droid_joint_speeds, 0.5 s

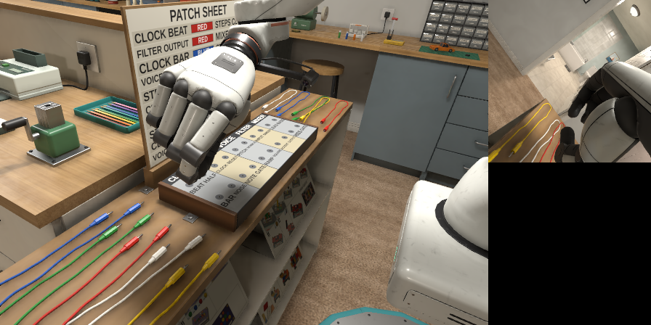R joints -8 10 121 -87 -82 59, 471 285 166, 16 44 -88, -32 87 38, 8, tips 24 46 155, 25 88 156, 9 62 105, -14 57 94, -30 56 85. Torso joints 459. Base. Camera 234 579 421, 40 -76 -51, -87 -50 6

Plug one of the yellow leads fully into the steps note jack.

[-0.23, 0.36, -0.47, -0.29, -0.43, 0.31, 0.95, 0.000, 0.000, 0.000, 0.000, 0.000, 0.000, 0.000, 0.000, 0.000, 0.000, 0.000, 0.000, 0.000, 0.000, 0.000, 0.000, 0.000, 0.000, 0.000]
